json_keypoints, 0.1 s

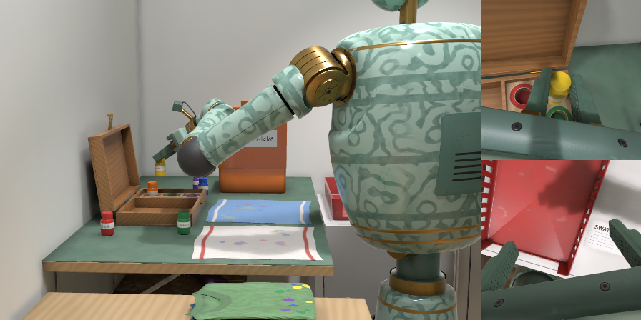R 402 -275 155, 25 0 -97, -1 -100 0, 110. L 575 411 132, 63 54 -56, 64 -77 -2, 24. Base. Camera -1120 1011 399, 88 -44 -15, -45 -90 0
{"right": {"points": [371.7, -274.5, 270.8, 402.8, -209.5, 154.9, 401.1, -339.5, 154.6]}, "left": {"points": [500.1, 346.2, 199.4, 589.3, 394.0, 131.3, 561.3, 427.4, 132.1]}, "base": [0.0, 0.0, 0.000]}

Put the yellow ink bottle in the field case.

{"right": {"points": [371.4, -274.4, 270.7, 402.6, -209.5, 154.7, 401.0, -339.5, 154.5]}, "left": {"points": [456.6, 343.4, 186.5, 537.6, 400.8, 118.3, 524.5, 416.2, 118.7]}, "base": [-0.2, 0.1, 0.000]}
